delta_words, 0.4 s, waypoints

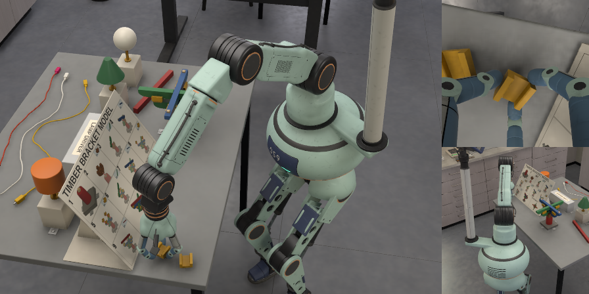R -161 1198 902, -1 100 -1, -87 0 50, 35, tips 0 -24 146, 22 12 146, -24 13 146. Base. Camera 1225, 0 68 73, 100 1 0

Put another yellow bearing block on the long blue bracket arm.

R right 38 up 66 away 121 ccw 4 close 15t500504498i492497497m508497497
